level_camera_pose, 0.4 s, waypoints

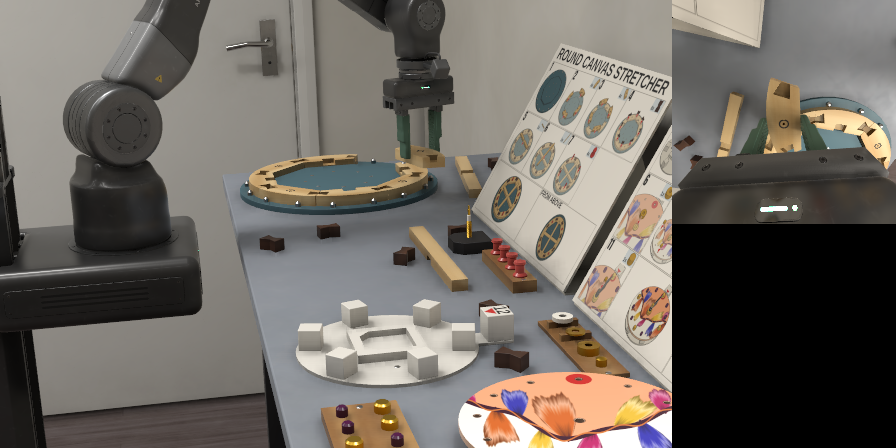R 123 396 1844, 0 100 -1, -90 0 -43, 45. Base. Camera 488, -1 27 96, 100 5 0
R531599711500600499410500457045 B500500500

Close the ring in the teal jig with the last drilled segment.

R522599746500600500427500432035
